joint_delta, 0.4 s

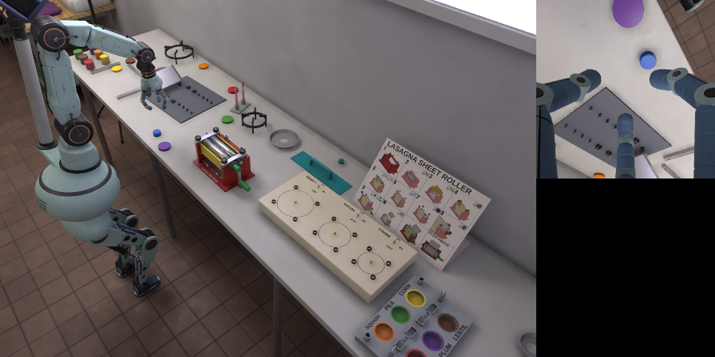R joints 6 -8 125 2 52 -116, 330 -33 202, 6 0 -100, -32 95 -2, 54, tips 0 -35 147, 30 17 147, -30 17 147. Torso joints 261. Base. Camera -428 -1500 1250, 51 51 -69, 71 -70 0

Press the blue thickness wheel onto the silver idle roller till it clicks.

R398580552474390570501t500500500i500500500m500500500
